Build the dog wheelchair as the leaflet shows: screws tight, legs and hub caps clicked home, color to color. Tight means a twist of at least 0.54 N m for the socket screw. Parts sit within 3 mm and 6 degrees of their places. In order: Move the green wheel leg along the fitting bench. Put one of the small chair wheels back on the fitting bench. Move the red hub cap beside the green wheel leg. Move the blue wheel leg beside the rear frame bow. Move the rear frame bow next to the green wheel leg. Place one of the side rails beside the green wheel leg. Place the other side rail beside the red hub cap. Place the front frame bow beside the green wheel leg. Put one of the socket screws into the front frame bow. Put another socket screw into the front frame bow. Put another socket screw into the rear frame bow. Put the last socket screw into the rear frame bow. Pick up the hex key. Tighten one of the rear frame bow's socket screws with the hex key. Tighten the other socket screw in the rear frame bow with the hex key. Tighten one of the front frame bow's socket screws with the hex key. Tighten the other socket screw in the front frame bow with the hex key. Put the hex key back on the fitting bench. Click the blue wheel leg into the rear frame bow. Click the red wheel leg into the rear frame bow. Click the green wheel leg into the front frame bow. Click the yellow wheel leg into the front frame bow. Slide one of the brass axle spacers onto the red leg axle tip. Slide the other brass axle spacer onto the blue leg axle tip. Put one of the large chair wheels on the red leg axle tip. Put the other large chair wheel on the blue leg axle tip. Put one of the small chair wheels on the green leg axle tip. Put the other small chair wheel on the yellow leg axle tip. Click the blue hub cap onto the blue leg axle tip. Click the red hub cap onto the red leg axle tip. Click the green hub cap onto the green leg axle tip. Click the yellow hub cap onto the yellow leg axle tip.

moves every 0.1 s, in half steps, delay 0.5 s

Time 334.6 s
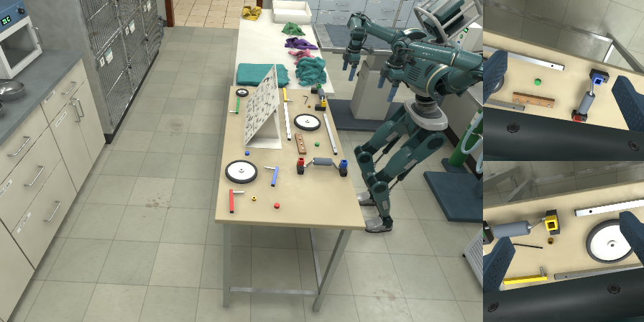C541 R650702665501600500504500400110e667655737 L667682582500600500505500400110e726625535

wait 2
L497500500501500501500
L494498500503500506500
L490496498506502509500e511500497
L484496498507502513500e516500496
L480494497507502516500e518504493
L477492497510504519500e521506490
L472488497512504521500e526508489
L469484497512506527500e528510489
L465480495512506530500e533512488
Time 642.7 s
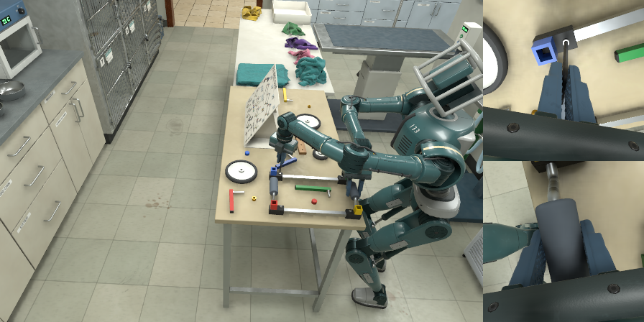C541 R630756495499591458400501505035e637705593 L552738523500600500584500446006e604681468

L500502500500478500500
L500494500500484500500
L500488500500486500500
L500484500500486500500
L500486500500484500500
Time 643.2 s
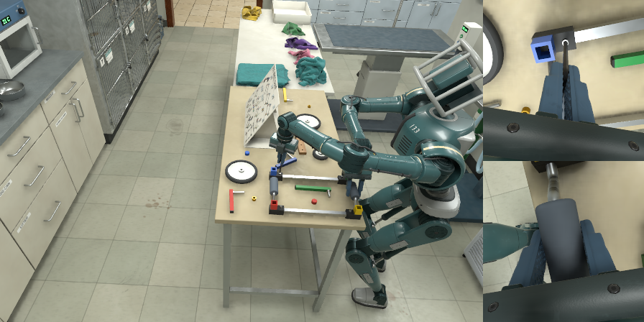C541 R630756495499591458400501504035e637705593 L553738522500600500592500460005e604681468

L500484500501484501500
L501478499501486501500
L502456493500484500500
L502436484500478500500
L499436473500460500500
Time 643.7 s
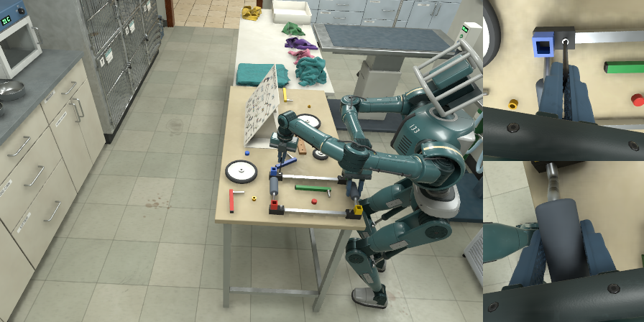C541 R630756495499591458400501504035e637705593 L553736522500600500597500476004e604680468

L501450463500442500500
L501474460500432500500
L501492458499428499500e508486468
L499500459500428497500e507488470
L499500462500428500500
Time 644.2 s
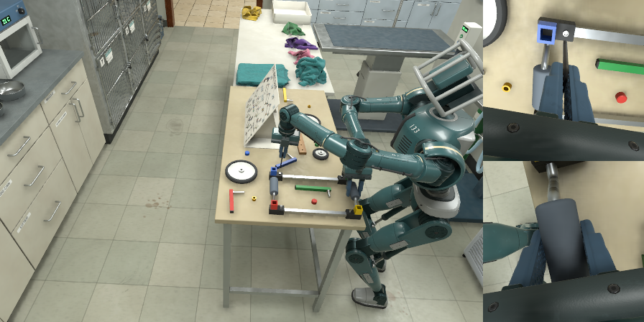C541 R630756495499591458400501504035e637705593 L553725520499600500600501493004e605674465

L501500460500428500500
L501500460500426500500
L499500462500428500500
L499500462500428500500
L501500460500426500500
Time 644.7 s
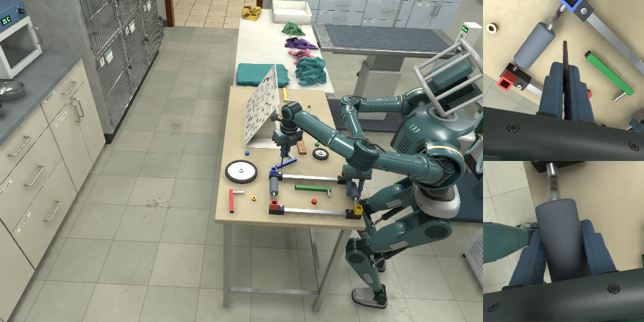C541 R630756495499591458400501504035e637705593 L553720508500600500580500560004e607670457

L501500460500426500500
L501500460500426500500
L501500460500426500500
L501500460500428500500e512490478
L499500462500428500500
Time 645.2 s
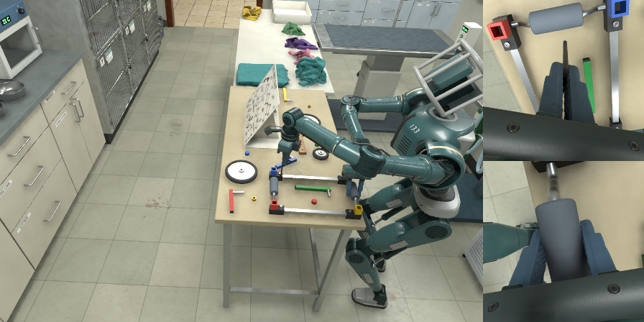C541 R630756495499591458400501504035e637705593 L553720498499600499524501597004e610669448

L499500462500426500500
L498502460500428500500
L499520462500434500500
L499540465500442500500
L500548472500458500500
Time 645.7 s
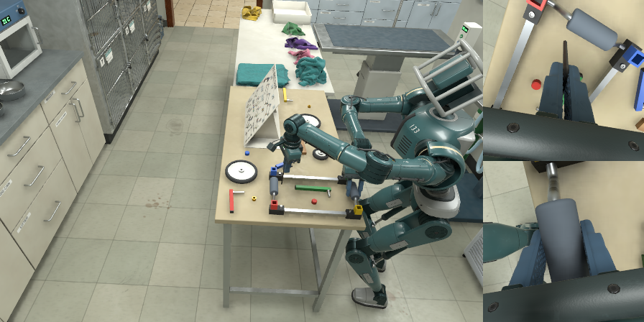C541 R630756495499591458400501504035e636705593 L553720488499600499464501593004e613668441

L500544480500472500500
L500528489500486500500
hold
hold
hold
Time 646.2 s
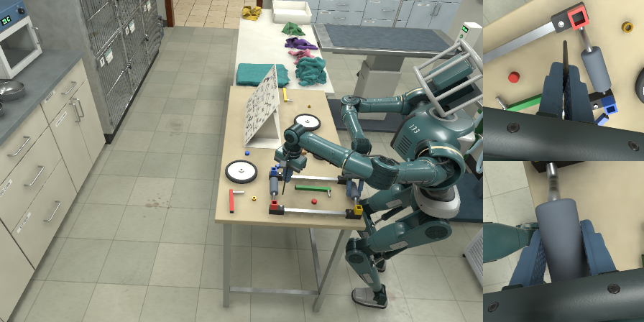C541 R630756495499591458400501504035e637705593 L553727477499600499416500554004e615670435

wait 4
L497508500500506500500
L497516500499514499500
L497520500499516499500
L497516500500512500500
L499514501500508500500
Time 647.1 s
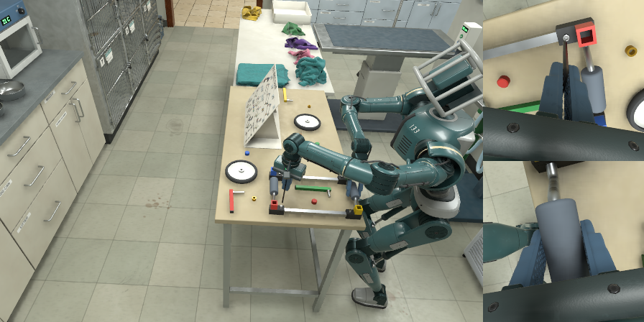C541 R630756495499591458400501504035e637705593 L553731476499600498412500548004e615672434

L500512500
L501510501
L500510500
L500508500
hold
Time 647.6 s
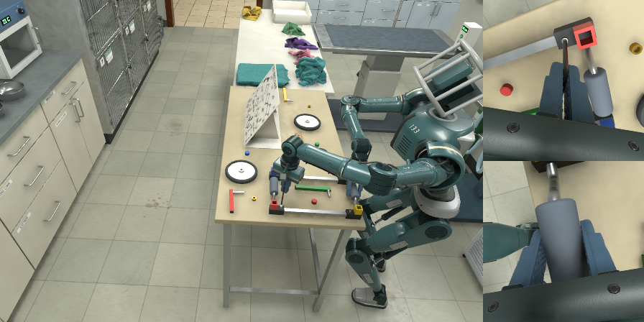C541 R630756495499591458400501504035e637705593 L552735476500600498418501557004e614674435

hold
hold
L499502499
hold
L500502497500514500500
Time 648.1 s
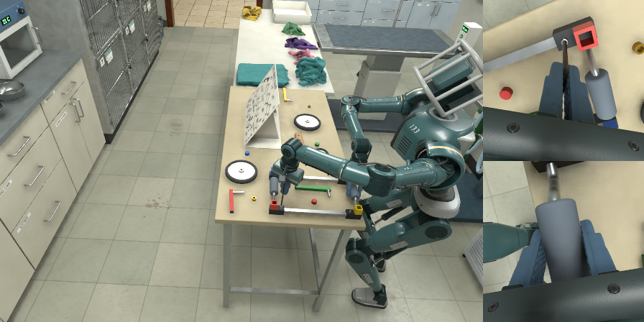C541 R630756495499591458400501504035e637705593 L553737476500600498418501558004e614675435

L503502497501542501500
L503502494501574501500e504500490
L503502494500600500500
L502502493499612501500
L500502492500616503500
L499502490501618501500
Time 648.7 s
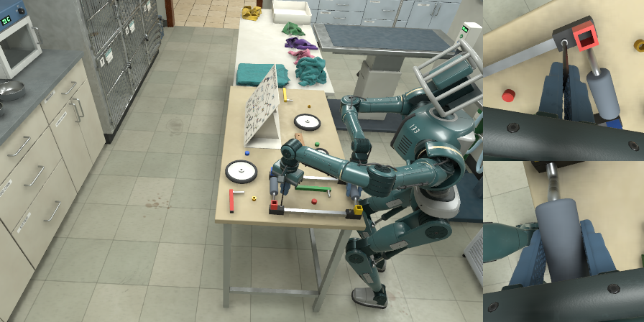C541 R630756495499591458400501504035e636705593 L553737476500600499433501574004e614675434

L497502491500616500500
L496502493499616501500e503500497
L493502493500618503500
L492502494500618500500
L490502496500618500500
